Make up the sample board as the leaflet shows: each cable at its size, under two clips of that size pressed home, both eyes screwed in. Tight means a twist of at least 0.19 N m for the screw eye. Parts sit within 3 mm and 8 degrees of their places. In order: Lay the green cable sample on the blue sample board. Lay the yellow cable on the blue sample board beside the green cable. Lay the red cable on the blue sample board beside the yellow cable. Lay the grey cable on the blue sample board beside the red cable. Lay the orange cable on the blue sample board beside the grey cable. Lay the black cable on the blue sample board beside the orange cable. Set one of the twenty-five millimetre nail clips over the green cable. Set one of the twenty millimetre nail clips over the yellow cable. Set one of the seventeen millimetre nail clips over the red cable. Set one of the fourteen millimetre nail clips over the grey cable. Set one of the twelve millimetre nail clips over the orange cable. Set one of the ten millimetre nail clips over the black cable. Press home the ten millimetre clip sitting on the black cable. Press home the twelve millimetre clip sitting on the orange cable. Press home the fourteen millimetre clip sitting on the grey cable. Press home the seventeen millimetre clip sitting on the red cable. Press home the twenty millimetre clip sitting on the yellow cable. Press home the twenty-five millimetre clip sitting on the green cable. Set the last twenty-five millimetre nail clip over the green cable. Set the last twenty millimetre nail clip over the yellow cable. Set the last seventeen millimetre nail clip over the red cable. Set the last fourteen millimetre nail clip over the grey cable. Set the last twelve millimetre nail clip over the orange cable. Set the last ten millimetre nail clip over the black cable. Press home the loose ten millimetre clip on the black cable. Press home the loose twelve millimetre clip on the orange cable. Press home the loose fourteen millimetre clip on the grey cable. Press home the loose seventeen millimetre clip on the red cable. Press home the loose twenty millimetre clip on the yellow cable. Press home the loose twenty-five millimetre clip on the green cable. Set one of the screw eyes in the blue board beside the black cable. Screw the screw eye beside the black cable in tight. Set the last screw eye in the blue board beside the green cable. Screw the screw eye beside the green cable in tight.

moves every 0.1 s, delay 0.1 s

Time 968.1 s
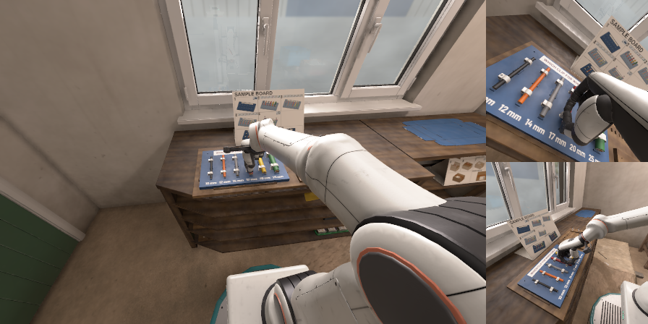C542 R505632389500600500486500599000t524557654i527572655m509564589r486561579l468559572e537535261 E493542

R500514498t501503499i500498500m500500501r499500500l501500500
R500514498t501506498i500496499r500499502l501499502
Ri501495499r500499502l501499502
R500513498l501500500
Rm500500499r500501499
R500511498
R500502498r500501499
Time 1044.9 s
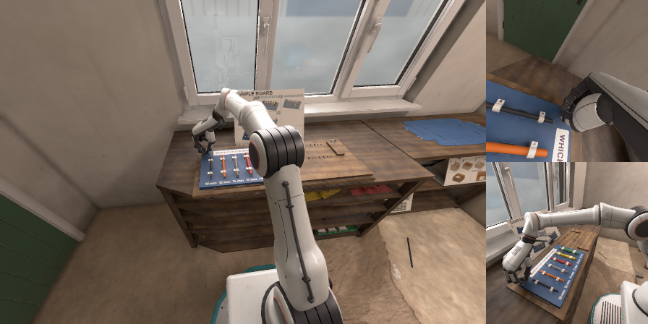C542 R452631417501600498403501523000t520562675i530584678m506577674r486557594l469556584e518552317 E493542

R497498500502529500500
R497498500502527500500
R497498501502526500500
R498498501502523500500
R498498501502522500500
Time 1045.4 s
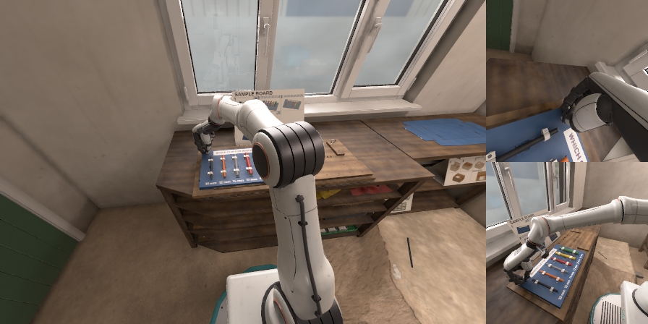C542 R451631418500600498427501569000t520562675i530584678m506577674r486557594l469556584e519545306 E493542

R498498501502521499500
R499498501502521499500
R499498501502520500500
R499498502501520500500
R499498502501522499500
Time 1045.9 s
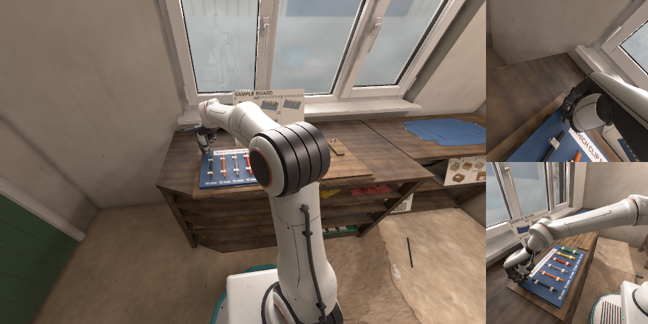C542 R450631418499600499459500591000t519562675i530584678m506577674r486557594l469556584e517544302 E493542

R500498502501524499500
R500498502501527499500
R500498503501531499500
R501498503501536498500
R501498503501541498500
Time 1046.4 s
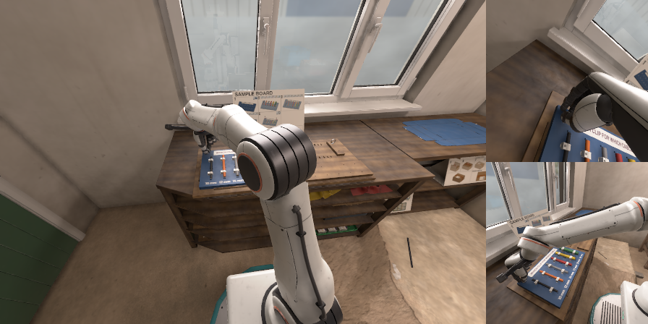C542 R450631419499600499510501600000t519563675i530584678m506578675r486557594l469556584e510547304 E493542

R501498503501541498500
R502497502501539498500
R503497502500537499500
R503498502500535499500
R503498501500527499500
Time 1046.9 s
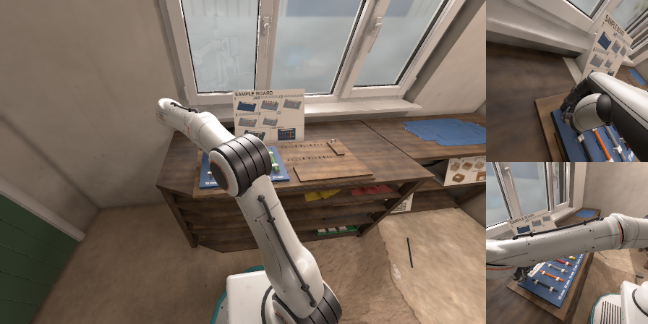C542 R450631421499600500574501567000t519562675i530584678m506579675r486557594l469556584e495562316 E493542

R503498500499519499500
R503498499499510499500
R502498499
hold
hold
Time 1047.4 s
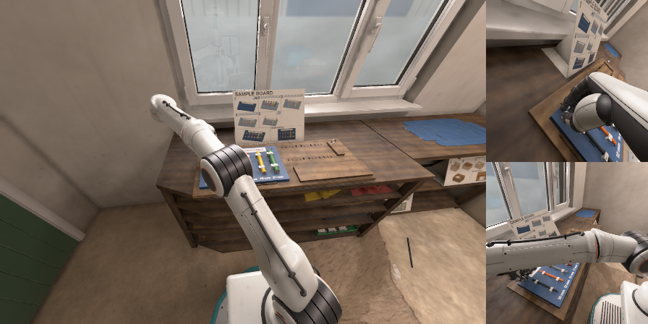C542 R450631421500600500588500548000t519563674i530584678m506579675r486557594l469556584e491569321 E493542

Rt500492500m500505500
Rt501494500m501505500
Rt502495499
Rt499490501m501505500
Rt498490502m499504502
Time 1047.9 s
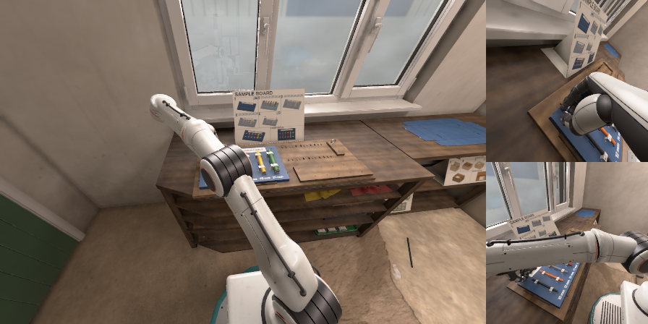C542 R451630421500600500588500548006t520557674i530584678m507584675r486557594l469556584e491569321 E493542

Rm499503502
Rm499500502
hold
hold
R501495500
R501491500500498500500
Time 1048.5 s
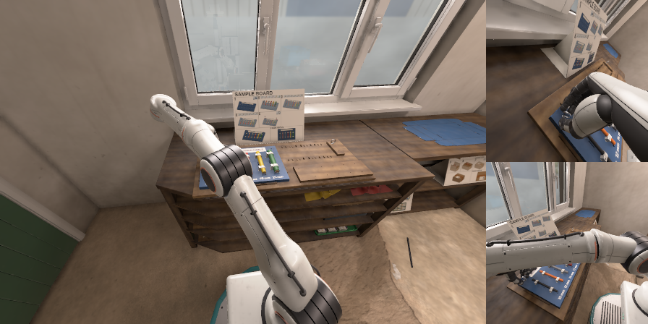C542 R450630421500600500588500548017t518548676i530584678m506586677r486557594l469556584e490570321 E493542

R501487499500494500500
R500485499500488500500
R500488499500479500500
R500494498500470501500
R500497497500465501500
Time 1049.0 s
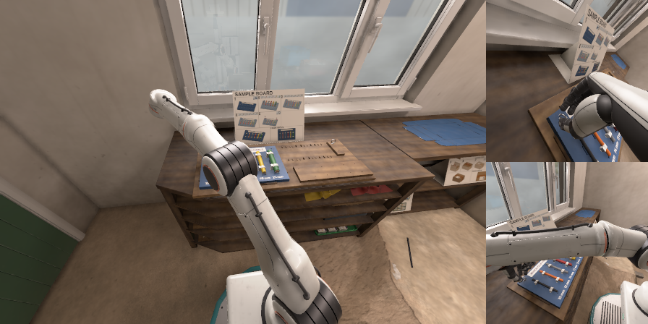C542 R450625421501600499573500569017t518548676i530584678m506586677r486557594l469556584e497558314 E493542

R500498496501463501500
R500499496501460501500
R501498496500459502500
R501498496500463502500
R502498497501468502500
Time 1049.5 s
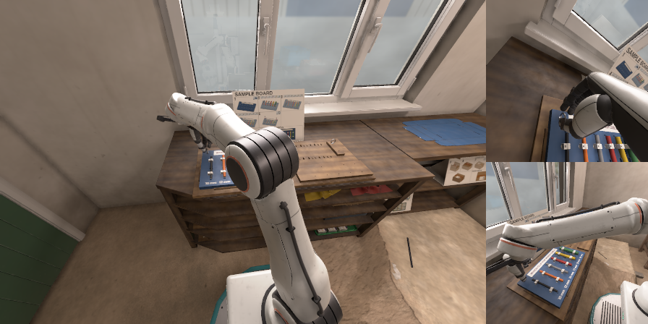C542 R450625420502600499507501600017t518548676i530584678m506586677r486557594l469556584e512546303 E493542

R502499497501472502500
R502498497500475502500
R502498498500478502500
R503498499500479502500
R503498498500480502500
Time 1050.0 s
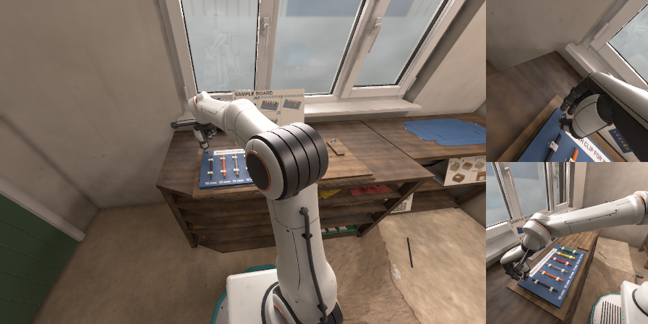C542 R450625419502600500458500591017t518548676i530584678m506586677r486557594l469556584e518543302 E493542

R502499498499481502500
R502499498499480502500
R502499498499479501500
R502499498499478501500
R502499499499477501500
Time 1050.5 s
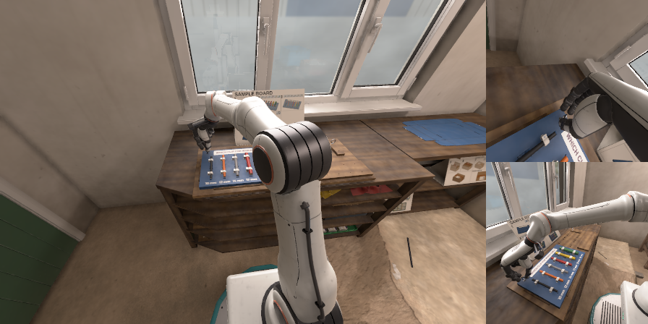C542 R450624418501600501427501568017t518548676i530584678m506586677r486557594l469556584e519545306 E493542

R503499499499475501500
R503499498499473501500
R503499498499471501500
R503500499498469501500
R503501499498467501500
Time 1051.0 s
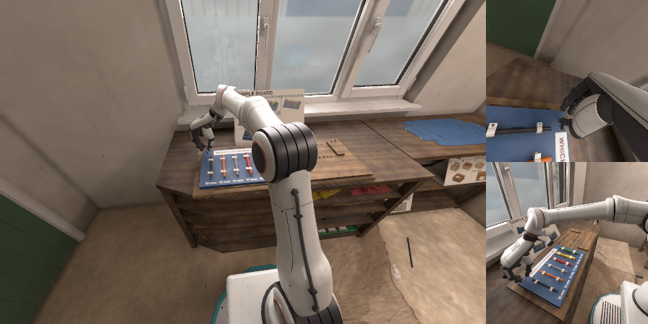C542 R451624417501600502403501522017t518548676i530584678m506586677r486557594l469556584e518553319 E493542

R504503500498468501500
R503507500498477500500
R502512499498488500500
R501512498
R501510499499499500500
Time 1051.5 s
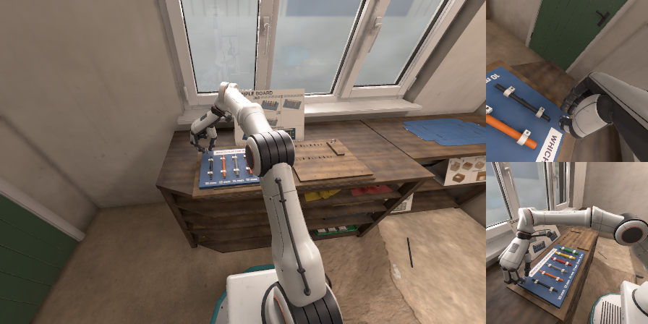C542 R452628417500600501402500480017t518548676i530584678m506586677r486557594l469556584e516564330 E493542

R501505499
hold
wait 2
Rt501510499m500493498
hold
Rt501510499m500493498
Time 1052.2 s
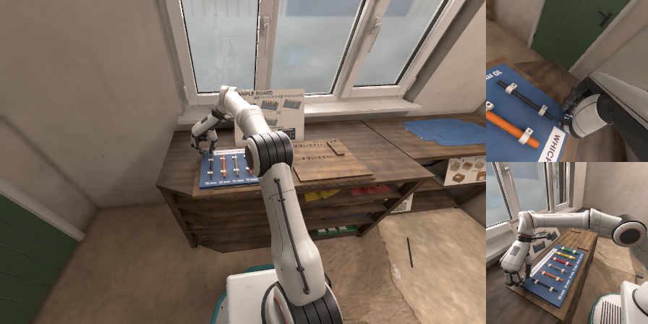C542 R452631417500600500402500480011t518552676i530584678m506583676r486557594l469556584e516564331 E493542

Rt502511498m500493498
Rt503512498m500493498
Rt503514497m501493498
Rt504517495m501493497
Rt505519494m501492496
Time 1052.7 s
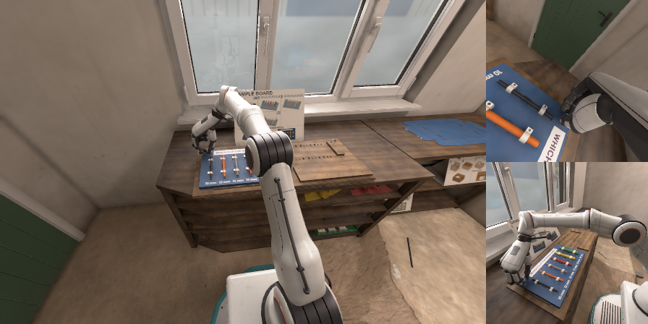C542 R452630417500600500402500480005t519556677i530584678m506579676r486557594l469556584e516564331 E493542

Rt506519494m501491495
Rt506519493
hold
hold
R498499498500509500500t502502498m499493497
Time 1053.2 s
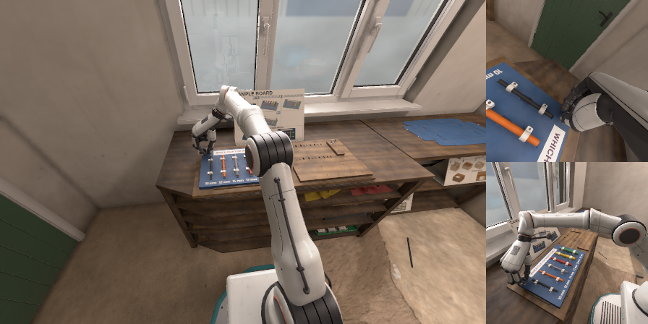C542 R452631418500600501402500480000t521561675i530584678m507577675r486557594l469556584e516565331 E493542

R497499498500519500500
R497499498500527500500t502504497
R498499499501532500500t504509496m500493497
R499499500502534500500t505516495
R499499500502532501500t505515496
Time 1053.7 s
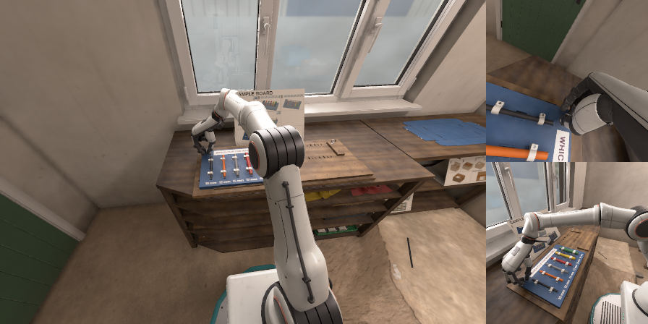C542 R451631418501600499403501524003t520556675i530584678m506576675r486557594l469556584e518552317 E493542

R499498500502529501500
R499498500502527500500
R499499500502526499500
R499499501502524499500
R500499501501522500500
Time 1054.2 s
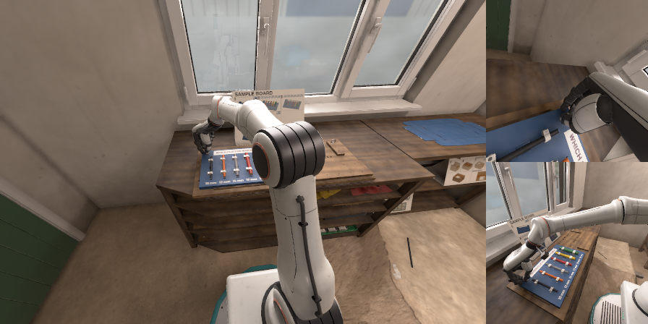C542 R450631418500600499428501570000t521559675i530584678m505576675r486557594l469556584e519545306 E493542

R500498501501521500500
R500498501502521499500
R500499500502521499500
R501499500501522499500
R501499501500523499500
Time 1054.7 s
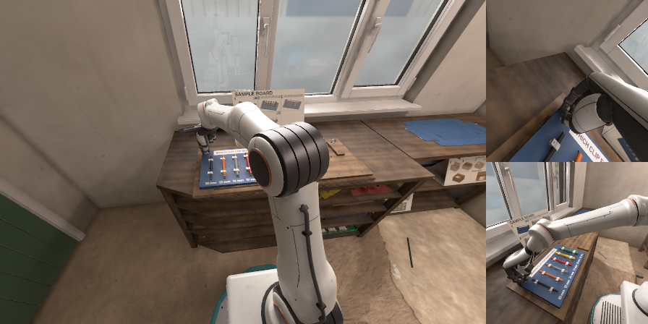C542 R450631419499600500462500592000t522559675i530584678m505576675r486557594l469556584e516544302 E493542

R501499501501525499500
R501498501501528499500t502503500
R502498502501533499500t502505500m501492496
R502499502500538499500t502507499m502491495
R502499501500541499500t503512496
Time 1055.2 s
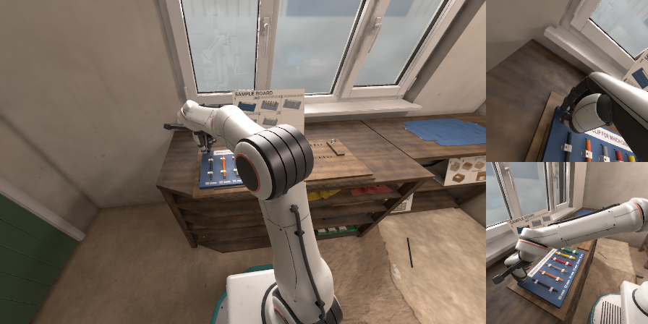C542 R450631420499600500515500599002t522557677i530584678m506576675r486557594l469556584e509548305 E493542

R502499501500541498500t504515494
R502499501500540498500t503513495m499491495
R502499501500536498500
R502499500499528499500
R502499499499519499500
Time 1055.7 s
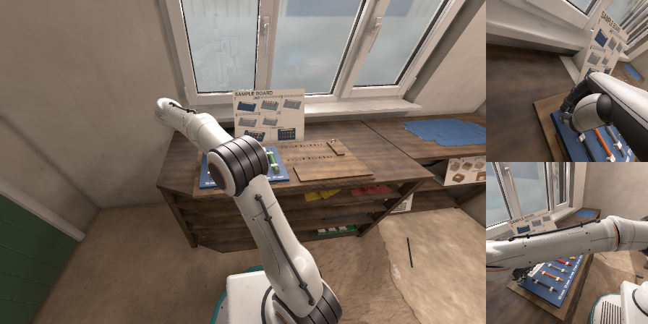C542 R450631421499600501577500564000t522559676i530584678m506576675r486557594l469556584e494563317 E493542

R502498499499509499500
R501498499
R501498499499500500500
hold
Rt500491501m500505500
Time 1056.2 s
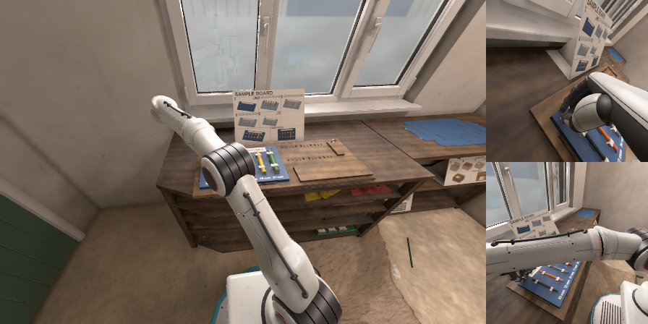C542 R450631421500600500584500554000t522559676i530584678m506576675r486557594l469556584e492566319 E493542

Rt501493500
Rt502494499m501505500
Rt499491500m501505500
R501500499t498493501m500506502
Rt498495501
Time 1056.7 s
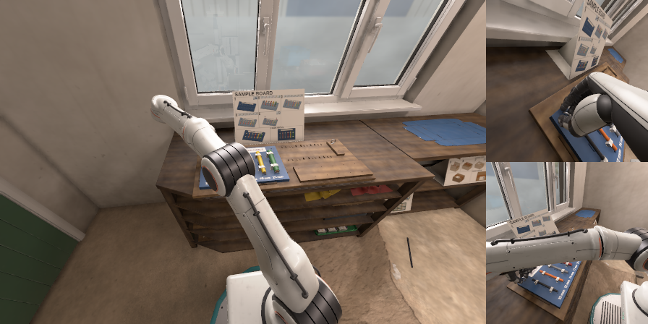C542 R450631421500600500584500554013t522550675i530584678m507582675r486557594l469556584e492567320 E493542

Rt499499501
Rm499500501
hold
Rm500500501
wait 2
R501495499
R501491499500499500500
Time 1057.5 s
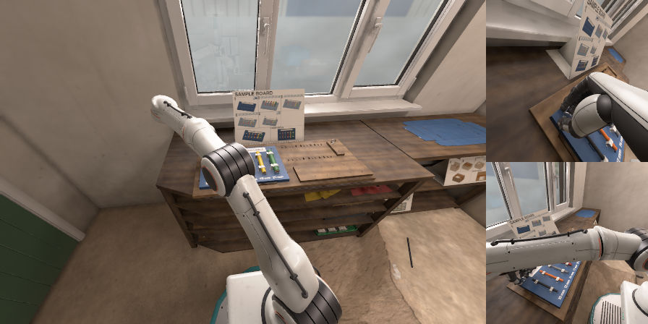C542 R450630421500600500584500554017t521547677i530584678m506586678r486557594l469556584e492566319 E493542

R501486499500494500500
R500485499500488500500
R500488498500478500500
R500494498500470500500
R501497497500465501500
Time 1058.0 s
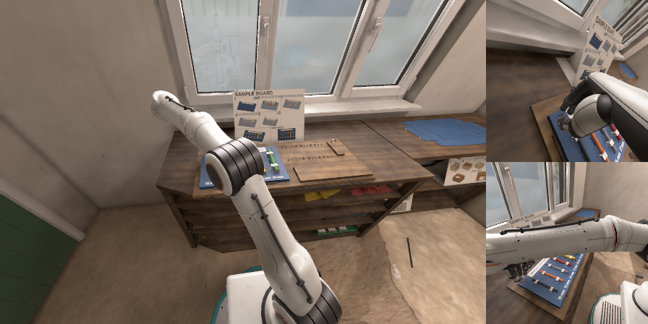C542 R450625421501600499563500578017t521547677i530584678m506586678r486557594l469556584e499557312 E493542

R500499496500462501500
R501499496501461502500
R501498496501461502500
R502498496500465502500
R502498497500469502500
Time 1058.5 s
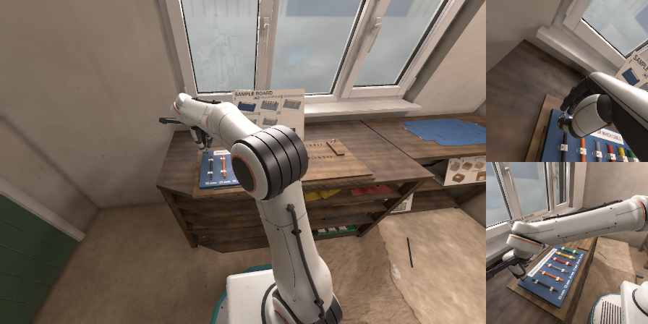C542 R450625419502600499496501600017t521547677i530584678m506586678r486557594l469556584e513545302 E493542

R502499498500474502500
R502498498500477502500
R502499498500479502500
R502498498500480502500
R502498498500481502500
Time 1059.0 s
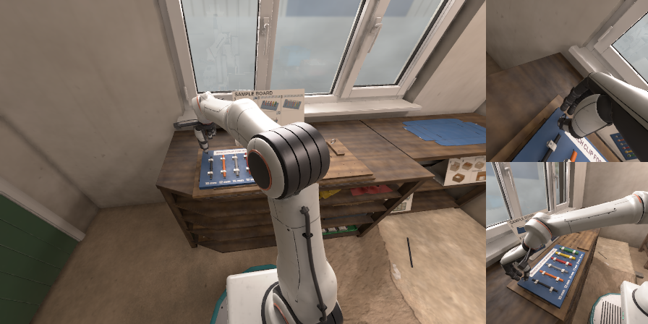C542 R450625419501600500453501588017t521547677i530584678m506586678r486557594l469556584e518544302 E493542

R502499498500481501500
R502500498500480501500
R503499499499479501500
R503499498499479501500
R502499498499478502500
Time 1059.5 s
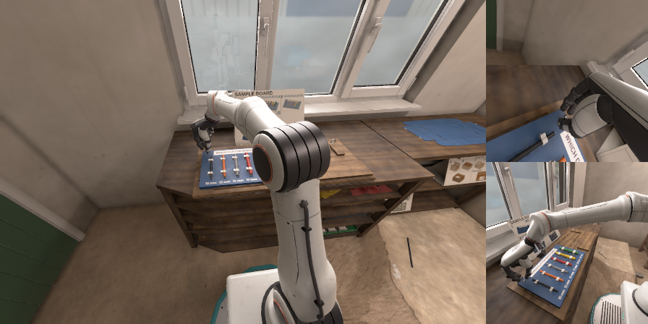C542 R450625418501600501423500563017t521547677i530584678m506586678r486557594l469556584e519545306 E493542

R502499498499475502500
R503500499499473501500
R503500499498471500500
R503499499498469500500
R503500499498468501500
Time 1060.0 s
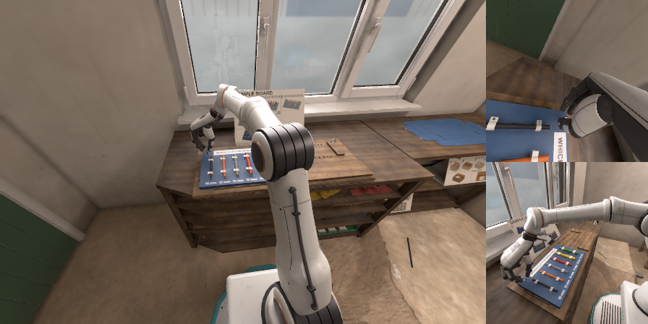C542 R451625418501600502401501515017t521547677i530584678m506586678r486557594l469556584e518554319 E493542

R504502500498469501500
R503508500498478500500
R502513499498489500500
R501513498498496500500
R501510499499499500500
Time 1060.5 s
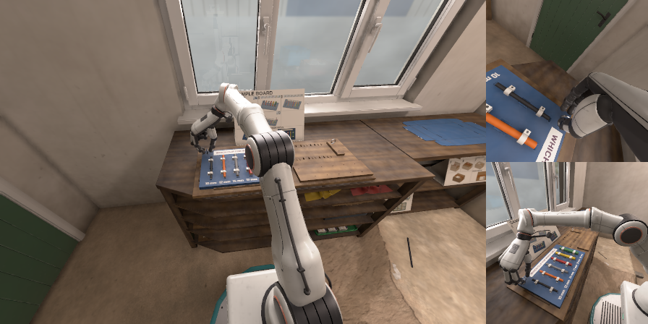C542 R452629417500600501402500481017t521547677i530584678m506586678r486557594l469556584e516564330 E493542

R501505499
hold
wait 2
Rt501511499m500492498
hold
Rt501512498m500492497
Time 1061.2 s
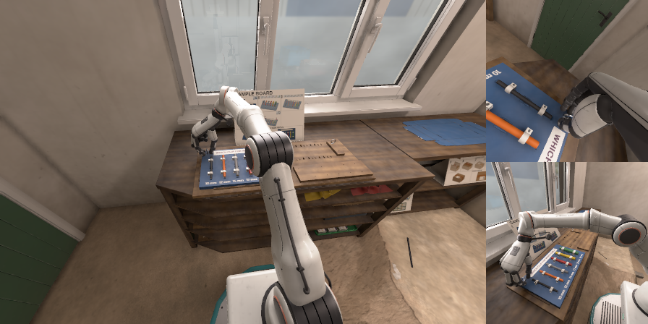C542 R452631417500600500402500481011t521551677i530584678m506582677r486557594l469556584e516564331 E493542

Rt502514497m500492497
Rt502517496m500491496
Rt502518494m500491495
Rt502519494m500491495
Rt501519493m501491495
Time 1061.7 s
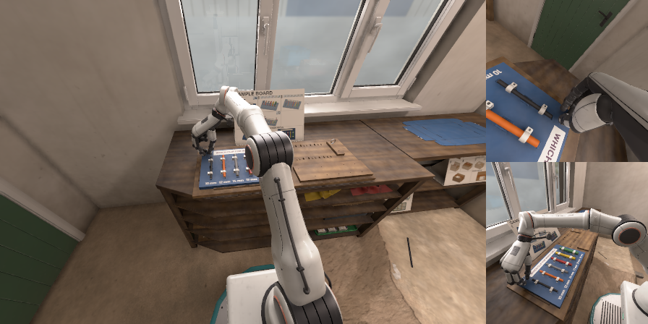C542 R452631418500600500402500480003t522557676i530584678m505578676r486557594l469556584e516565331 E493542

Rt501519493
R499498499500500500500i500500499m501492496
Rt499502499m500493498
Rt498502498m500494498
R499498499500502500500t498503497
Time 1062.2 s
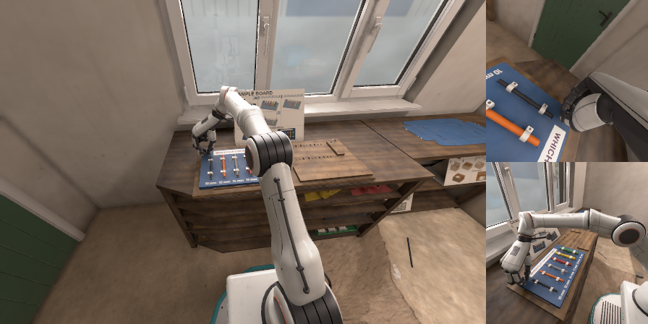C542 R452631417500600500402500480000t522559676i530584677m506575675r486557594l469556584e515565331 E493542

R499498499500509500500t499507496m501493497
R499498499500517500500t500511496i500500501m501493497
R499498499501525500500t502515495m501492496
R499498500502530501500
R499499500502531501500
